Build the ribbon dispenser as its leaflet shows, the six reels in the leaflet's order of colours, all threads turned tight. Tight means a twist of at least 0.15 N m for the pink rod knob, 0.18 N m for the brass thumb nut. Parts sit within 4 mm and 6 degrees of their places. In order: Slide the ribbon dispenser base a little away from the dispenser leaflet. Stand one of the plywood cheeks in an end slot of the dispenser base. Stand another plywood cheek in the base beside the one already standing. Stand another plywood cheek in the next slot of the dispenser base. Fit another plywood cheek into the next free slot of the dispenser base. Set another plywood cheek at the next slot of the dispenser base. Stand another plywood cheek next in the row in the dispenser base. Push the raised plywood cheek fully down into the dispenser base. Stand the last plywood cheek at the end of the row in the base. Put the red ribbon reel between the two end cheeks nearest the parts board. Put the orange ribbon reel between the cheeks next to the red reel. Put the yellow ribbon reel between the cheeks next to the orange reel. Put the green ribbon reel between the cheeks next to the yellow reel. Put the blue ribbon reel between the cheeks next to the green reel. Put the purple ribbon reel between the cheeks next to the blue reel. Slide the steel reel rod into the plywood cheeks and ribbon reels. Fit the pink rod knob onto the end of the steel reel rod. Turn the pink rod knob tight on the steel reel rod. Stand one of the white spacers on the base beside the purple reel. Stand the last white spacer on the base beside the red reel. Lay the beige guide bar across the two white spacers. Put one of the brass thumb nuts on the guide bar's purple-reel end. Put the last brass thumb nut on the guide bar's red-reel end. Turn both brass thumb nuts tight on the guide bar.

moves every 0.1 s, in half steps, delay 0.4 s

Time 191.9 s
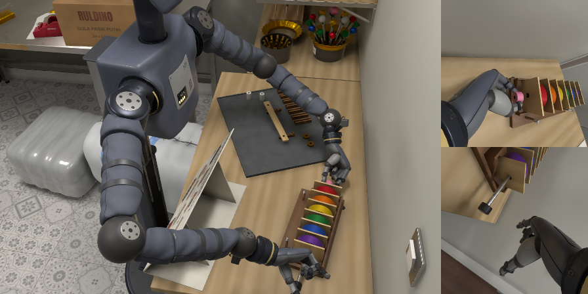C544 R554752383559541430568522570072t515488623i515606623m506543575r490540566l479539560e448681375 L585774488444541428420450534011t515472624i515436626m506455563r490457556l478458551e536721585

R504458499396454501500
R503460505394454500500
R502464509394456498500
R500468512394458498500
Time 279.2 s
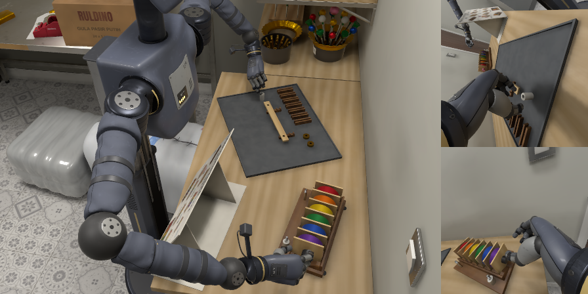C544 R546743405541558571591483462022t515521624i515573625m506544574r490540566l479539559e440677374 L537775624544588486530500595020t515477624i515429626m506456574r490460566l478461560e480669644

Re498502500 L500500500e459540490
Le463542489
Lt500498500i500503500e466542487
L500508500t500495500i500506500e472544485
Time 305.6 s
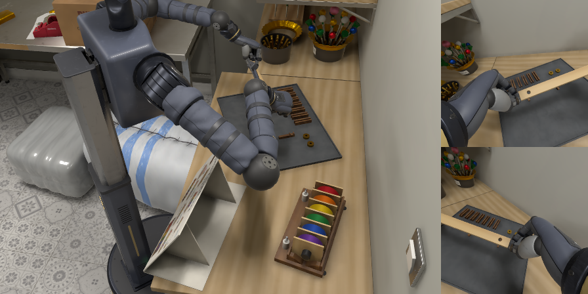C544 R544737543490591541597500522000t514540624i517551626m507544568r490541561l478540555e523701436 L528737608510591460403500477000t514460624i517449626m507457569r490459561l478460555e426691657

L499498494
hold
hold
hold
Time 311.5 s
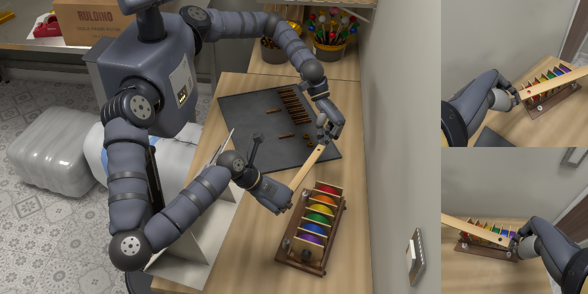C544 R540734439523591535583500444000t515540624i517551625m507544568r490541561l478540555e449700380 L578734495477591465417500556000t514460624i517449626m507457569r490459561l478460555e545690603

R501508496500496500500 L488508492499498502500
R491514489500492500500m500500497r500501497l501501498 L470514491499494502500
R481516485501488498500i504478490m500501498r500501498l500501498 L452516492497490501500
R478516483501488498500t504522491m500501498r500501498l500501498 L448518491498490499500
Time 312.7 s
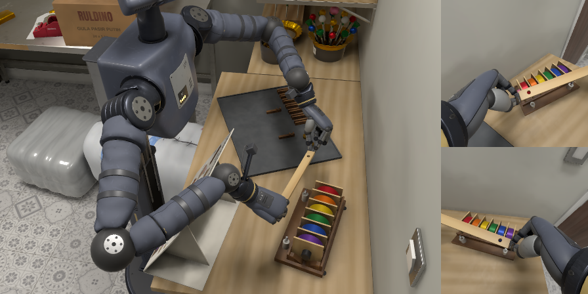C544 R536738435521591537587500450000t512542624i517550625m507545562r490544555l478542551e441695378 L569738493480591463413500549000t514460624i517449626m507457569r490459561l478460555e543695603

Rm500500502
Rl500500501
Rm500500501
hold
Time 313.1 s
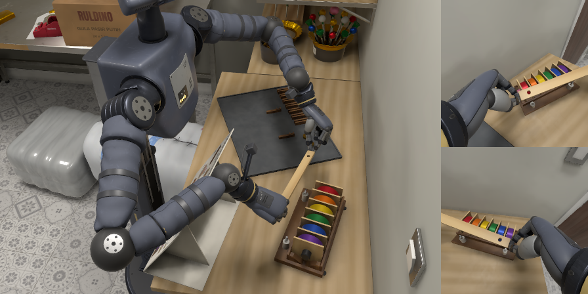C544 R536738434521591536587500451000t514540624i518551626m507544565r490542558l478541553e441695378 L569738494480591463413500549000t514460624i517449626m507457569r490459561l478460555e543695603

Re508486496
Rr500500501e513472492
Ri501498499e515462489
Re514464490
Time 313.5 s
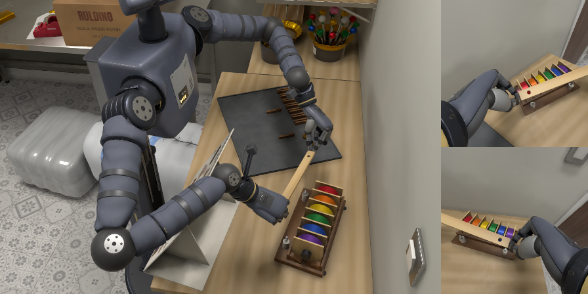C544 R536738435521591536587500451000t514540624i518551626m507544567r490541560l478540554e441695378 L569738494479591463413500549000t514460624i517449626m507457569r490459561l478460555e543695603

Re516464491
Rt501503499e515468493
Ri500501500l501500501e515472496
Re515470496
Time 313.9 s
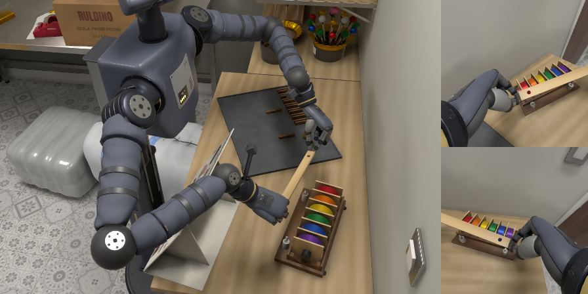C544 R536738434521591536587500451000t514540624i518551625m507544568r490541560l478540554e442690376 L569738493480591463413500549000t514460624i517449626m507457569r490459561l478460555e543695603

Rt501504498e517470497
Re517468497
Re517468497
Re518466498
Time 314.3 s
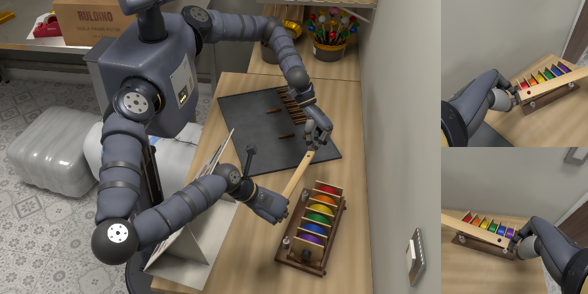C544 R536738434521591536587500451000t513538624i518549625m507544568r490541561l478540555e445683375 L569738494480591463413500549000t514460624i517449626m507457569r490459561l478460555e543695603

Re520464499
Re520462499
Rt501504499e522466500 L495500497
Re522464503 Le501502498
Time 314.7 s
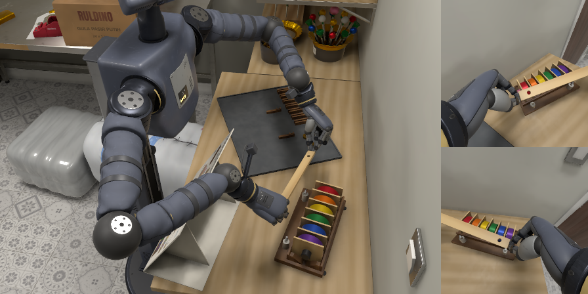C544 R536738434521591536587500451000t513538623i518549625m507544568r490541561l479540555e448676374 L569738493480591463413500549000t514460624i517449626m507457569r490459561l478460555e543695603

Re522460503
R501498506i501502500e525460505
Rt501503499e530456509
hold
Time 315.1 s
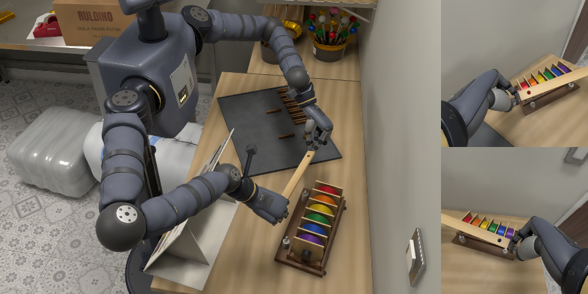C544 R536738434521591536587500451000t513538623i518549625m507544568r490541561l479540555e451668374 L569738494480591463413500549000t514460624i517449626m507457569r490459561l478460555e543695603

hold
Ri500502500
hold
hold
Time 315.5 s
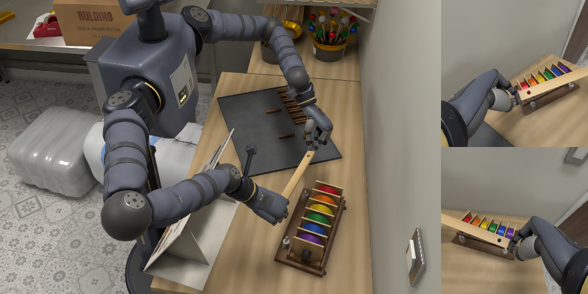C544 R536738434521591536587500451000t514538623i519549625m507544568r490541561l479540555e456660374 L569738494480591463413500549000t514460624i517449626m507457569r490459561l478460555e543695603

hold
R497508498502496501500 L481508492497498501500
R492518490500492500500e476518493 L468518490497494501500
R489530485501490498500e468532493 L461532486497492501500
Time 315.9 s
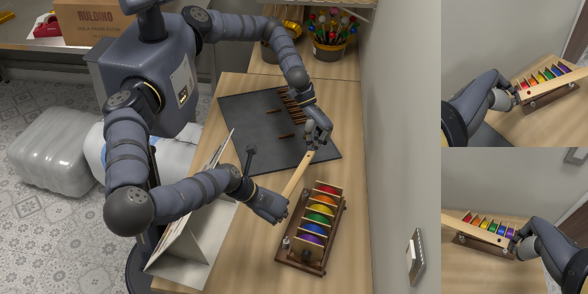C544 R536738434521591536587500451000t514538623i519548625m507544568r490541561l479540555e456659375 L569738494480591463413500549000t514460624i517449626m507457569r490459561l478460555e543695603

R490540483501488498500e470538494 L464540482500492500500
R499546484e489538498 L475546483500494500500
R508546491500494500500e503534499 L491546484e497522491
R514544497e512532501 L503546488497498501500e495522487
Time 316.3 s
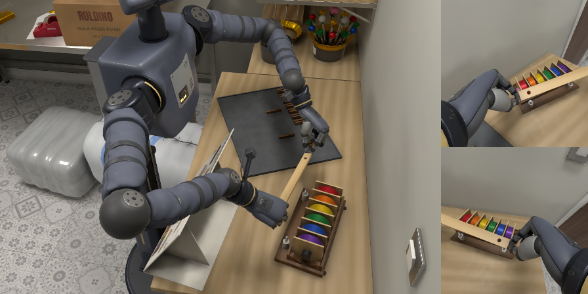C544 R535740433519591537589500454000t514538623i519548625m507544568r490541561l479540555e454660374 L566741493481590462411500546000t514460624i517449626m507457569r490459561l478460555e542697603

R514544500e517534504 L510546490
R514544500 L508546488
R514544500 L508544488500502500500
R516546499 L509544487
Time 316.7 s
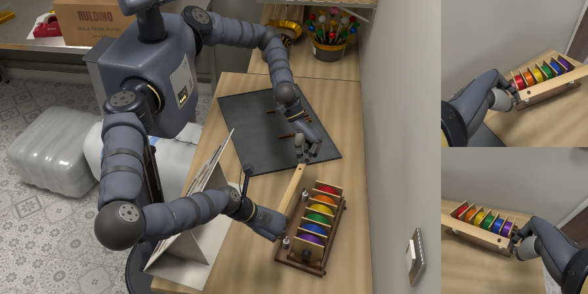C544 R535750429517591537591500458000t514538623i519548625m507544568r490541561l479540555e451668374 L562750491483591461409501542000t514460624i517449626m507457569r490459561l478460555e541703601

R517544500 L511544488
R513538502 L508540488
R511530502 L505530489
R507518505i500503500 L501516491
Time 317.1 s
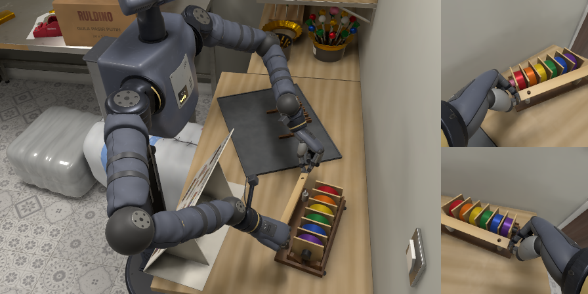C544 R537760428517591537591500458000t514538623i519548625m507544568r490541561l479540555e454674374 L565760489483591461409500542000t514460624i517449626m507457569r490459561l478460555e540707599

hold
hold
hold
hold
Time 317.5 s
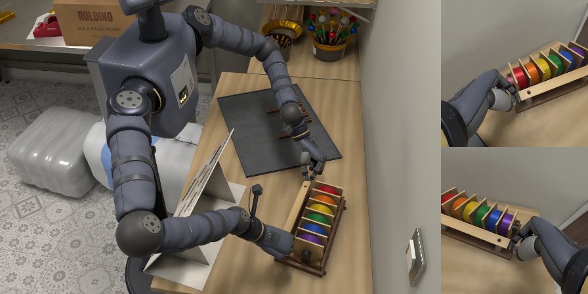C544 R540768426517591537591500458000t514538623i519548625m507544568r490541561l479540555e458679375 L568768488483591461409500542000t514460624i517449626m507457569r490459561l478460555e539711596

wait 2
R503500507504500505500 L496500495501500506500
R505500506508498510500 L496500495504500512500
R508500506510498514500 L499500494506500516500
R508502506509498516500 L502498494508502517500
R508502506508498517500e530482506 L500498493508502517500
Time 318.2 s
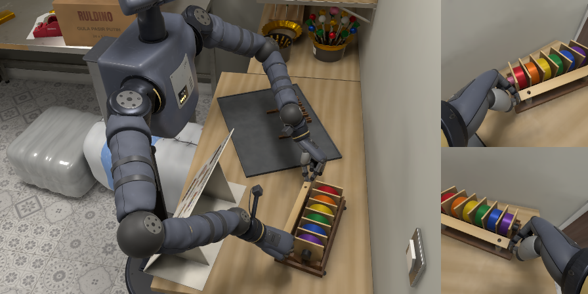C544 R540768426517591537591500458000t514538623i518549625m507544568r490541561l479540555e458679376 L568768488483591461409500542000t514460624i517449626m507457569r490459561l478460555e539711596

R505502506509498518500e527486506 L500498493508500517500
R505502506509498516500e527484506 L499500494506500516500
R505500506508498513500e524488507 L499502494505500513500
R505502506 L499502494
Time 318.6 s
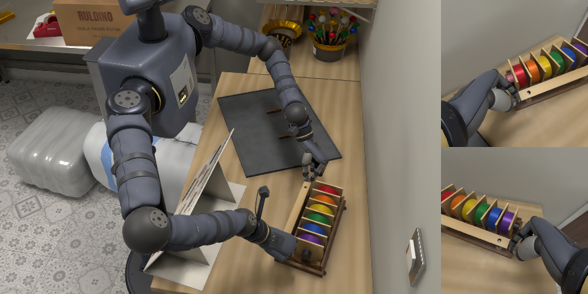C544 R541768426509590542590510459000t514538623i518549625m507544568r490541561l479540555e463676376 L568768488474590466409489541000t514460624i517449626m507457569r490459561l478460555e541708593

R503504507 L497504493501502503500
R500506507e497514501 L495506494
R502506508e497516501 L495506494
R502510508 L495512494
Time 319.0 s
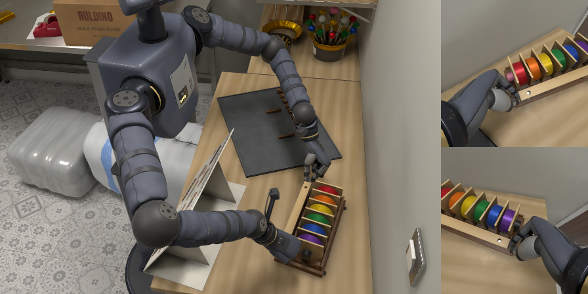C544 R541769426498588547589523460000t514538623i518549625m507544568r490541561l479540555e467672377 L568769488464588470411477539000t514460624i517449626m507457569r490459561l478460555e544706590

R500516507 L495516494
R503520507 L496522495e500504493
R501522506 L496522495
R497514501 L499512502
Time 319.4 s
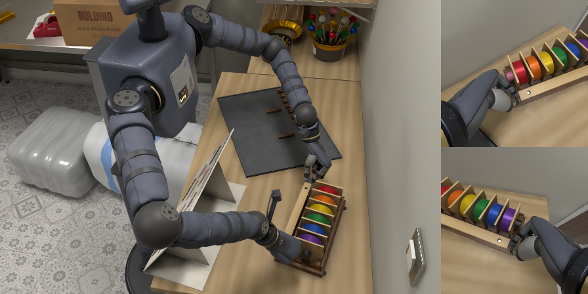C544 R541771426497588547588524460000t514538623i518549625m507544568r490541561l479540555e467674377 L568770488463588471411476540000t514460624i517449626m507457569r490459561l478460555e544706589

R495502494 L500502510
R492488490 L501486516
R485476487 L499474526l501500500
R475460476e452478484 L497460547506502495500t500503500i499496501m500500501r500500501l501500501
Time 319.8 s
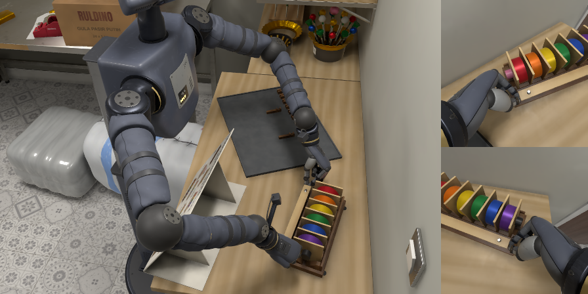C544 R541775426497588547589524460000t514538623i518549625m507544568r490541561l479540555e468677378 L569774488463588471411476540000t514460624i518449625m507457569r490459561l478460555e544707589

R468448461e430478481 L497456571513506487500t500514500i498484501m500500504r500500502l500500502
R469452440e425484485 L503470594523510477500t500521500i497474501m499500505l500500503
R474464429e430482489 L507490609532514471500i498480499m499500505r500500502
R484478438e453490494 L512502617537516467500i499489499m500500502r500500502
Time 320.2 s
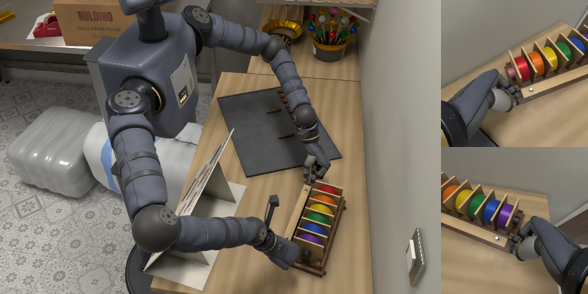C544 R539773425497588548589524461000t514538623i519549625m507544568r490541561l479540555e465676377 L568772492463588471412476540000t514460624i518449625m507457569r490459561l478460555e543706592

R491490460 L513506618537516464500r500500502l500500501
R496498481 L514506618537516464500t501501500r500500502
L512506620538514466500
L511506619537514464500t501499500r500501501l501501501
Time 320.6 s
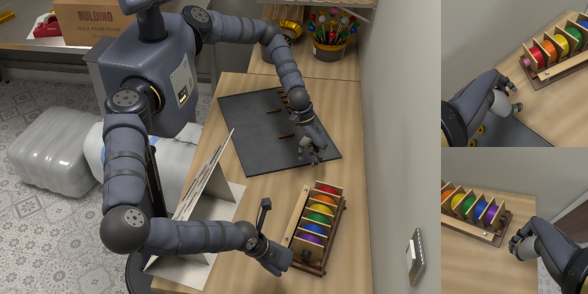C544 R533763413497588548589524460000t514538623i519549625m507544568r490541561l479540555e450672374 L569766511476596487411483543021t514478624i515427627m506457573r490459563l478460557e541698605

Ri500502500 L510512613534516468500t500499500i500501500e460476548
L508530591528512473500e471486531
L507546561520508482500
L503548531511504491500i500501500
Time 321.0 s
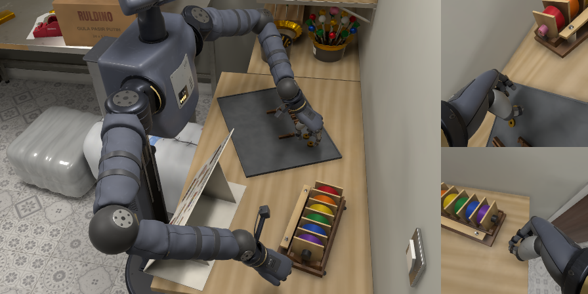C544 R532762407497588548589524461000t514538623i519549625m507544568r490541561l479540555e447671373 L573767537502599516413494550026t515482624i515425626m506457574r490459565l478460558e534692617

L502538511
L500522500
hold
hold
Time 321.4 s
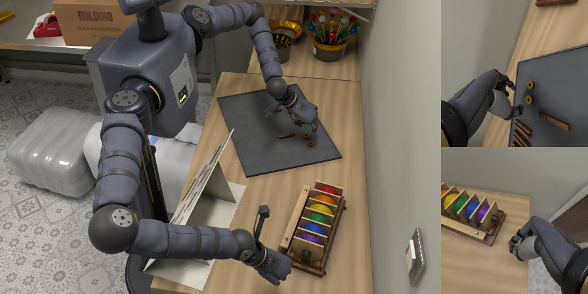C544 R532762408497588548589524461000t514538623i519549625m507544568r490541561l479540555e447671373 L576773558523591534418500557025t515481624i515425626m506457574r490460566l479461559e527690624

hold
Ri500502500
hold
hold
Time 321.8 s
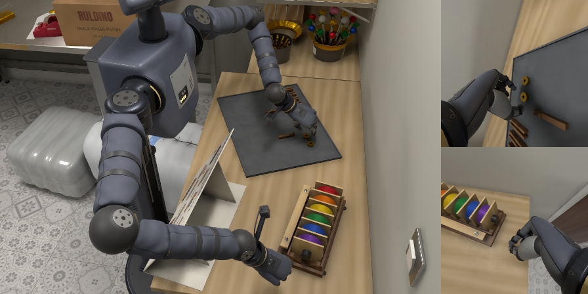C544 R532762407497588548589524461000t514538623i519549625m507544568r490541561l479540555e447671373 L576778559525590536418500557024t515481624i515426626m506457574r490460566l479461559e527692623

Ri500502500
Ri500502500
Ri500502500 L502502501
Ri500502500
Ri500502500
Ri500502500
Ri500502500
Ri500502500 L498502499
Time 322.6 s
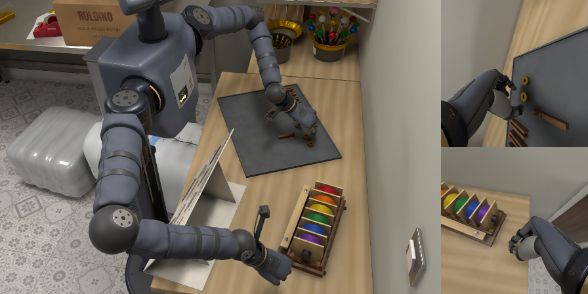C544 R532762408497588548589524461000t514538623i519549625m507544568r490541561l479540555e447671373 L576778559525590536418500557024t515481624i515426626m506457574r490460566l479461559e527692623

Ri500502500 L500512500
Ri500502500 L501524503501500498500t500497501i500505500
Ri500502500 L501530503t500496501i500506500
Ri500502500 L500528500t500496500i500506499
Ri500502500 L500518500t500494500i500506500
Ri500502500 Lt500495500i500506500
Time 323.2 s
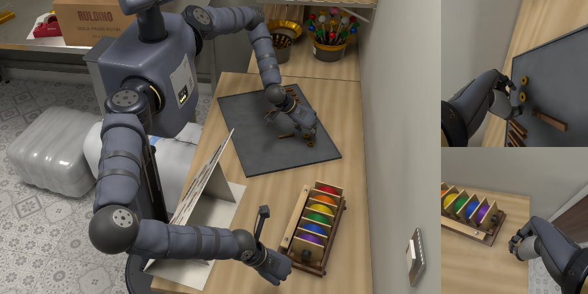C544 R532762408497588548589524461000t514538623i519549625m507544568r490541561l479540555e447671373 L577780559525590536418500557024t515481624i515426626m506457574r490460566l479461559e527693623

Ri500502500 Lt500495500
Lt500495500i500506500
Lt500496499i500504499
Lt500491498i501510497m500500498r500499498l500500499
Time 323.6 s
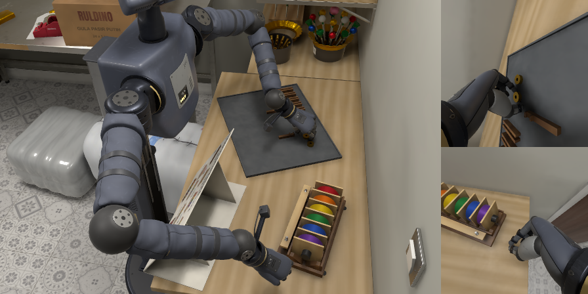C544 R532762408497588548589524461000t514538623i519549625m507544568r490541561l479540555e447671373 L577785559525590536418500557015t515475625i515433626m507457574r490460566l479461559e527696621

Lt501486496i502514495m500500497r500500497l500500497
L500496500t501485496i502515495m500500497l501500497
L500482500t501484495i502515495m500500497r500500497
L499466497m500500497r500500497l501499498
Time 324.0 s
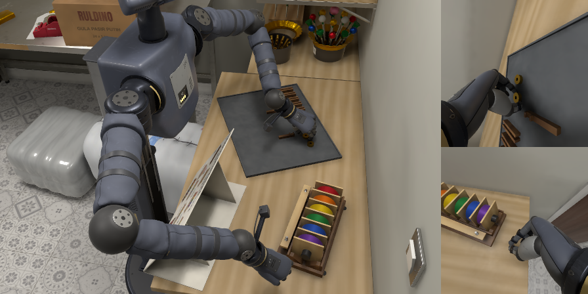C544 R532762408497588548589524461000t514538623i519549625m507544568r490541561l479540555e447671373 L577785559525590536418500557012t515473625i515436626m507457574r490460566l479461559e527696621

L499444480500506500500t501485496m500500497l500500498
L499430456500512500500m500500497r500500497l500500498
L497436423500520500500m500500497l500500498e529490479
L495452395500528500500e543504459
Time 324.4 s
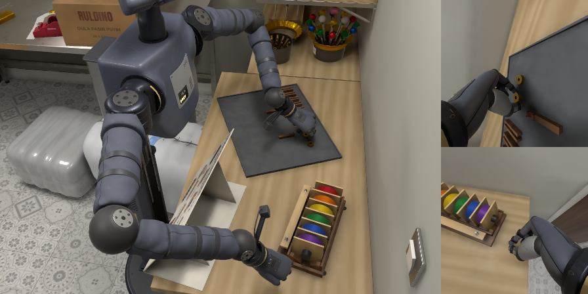C544 R532762408497588548589524461000t514538623i519549625m507544568r490541561l479540555e447671373 L577783559525590536418500557010t515472624i515437625m507456570r490460562l479461556e527695622

L494460382502532501500m500500497r500499498l500499498e547514445
L493462379500532500500e549512439
L494462382500532500500e550506435
R499498502 L491462382500532500500m500499498r500499498l500499499e549504429
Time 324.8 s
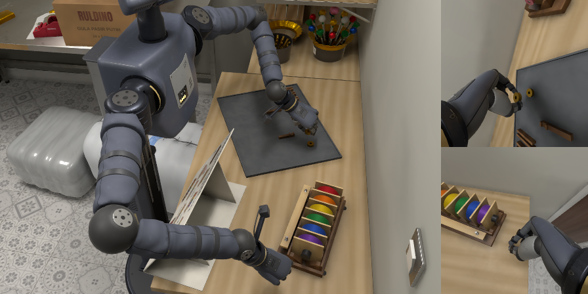C544 R532762408497588548589524461000t514538623i519549625m507544568r490541561l479540555e447671373 L576770547529590533425500566010t515472624i515437625m507456567r490460559l479460553e530692621

L488466380500532500500e545506424
L483470379499534502500e541502422
L478476380497534501500t500485496r499498499e537500418
L469480382498534499500e532502415
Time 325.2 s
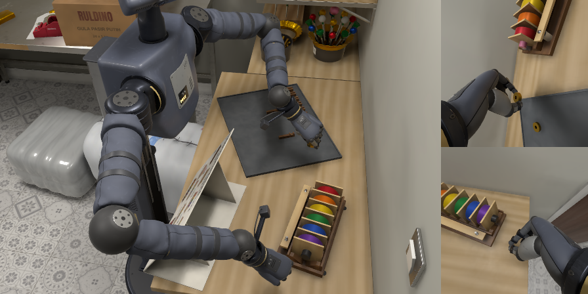C544 R532762407497588548589524461000t514538623i519549625m507544568r490541561l479540555e447671373 L575762521536590526442500582010t515472624i515437625m507456564r490459558l478459552e540694608

L461486384500534500500e527502412
L455492385500534500500e522502408
L449498387500534500500e514504408
L445502389498534499500e508506411
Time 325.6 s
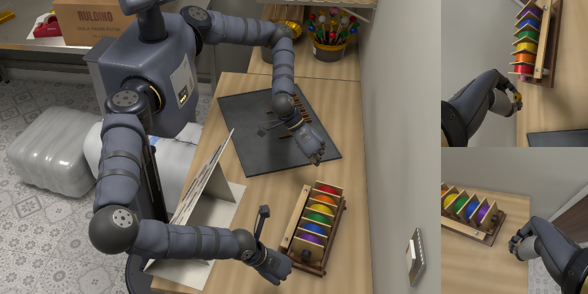C544 R532762408497588548589524461000t514538623i519549625m507544568r490541561l479540555e447671373 L571756495541590516464500593010t515472624i515437625m507455563r490458556l478459551e549695591

L441504392497534501500e502504409
L440508393499534502500e497502406
L440506393500534500500e491500404
Rt501504499 L443510396498532499500e486500408
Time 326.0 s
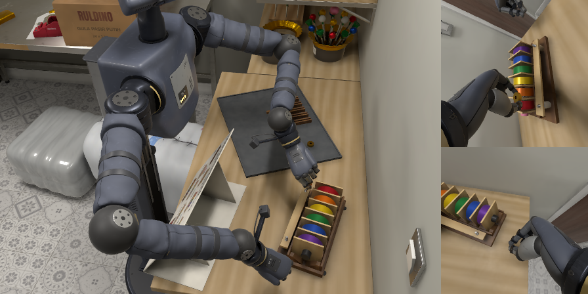C544 R532762408497588548589524461000t514538623i519549625m507544568r490541561l479540555e447671373 L561755470544590506489499599010t515472624i515437625m507455563r490457556l478459551e554695572

L453526417498526499500
L467542441499518502500
L483544471499510502500
L494536491
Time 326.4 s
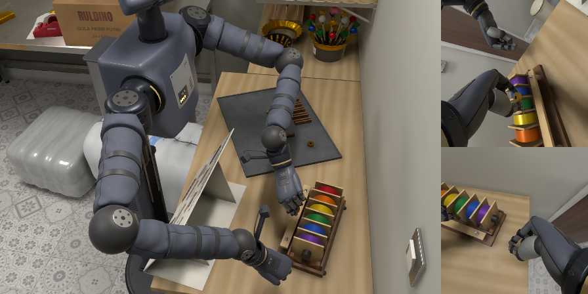C544 R532762408497588548589524461000t514538623i519549625m507544568r490541561l479540555e447671373 L549756447544590495514499599010t515472624i515437625m507455563r490457556l478459551e553696551

L500522500
hold
hold
hold
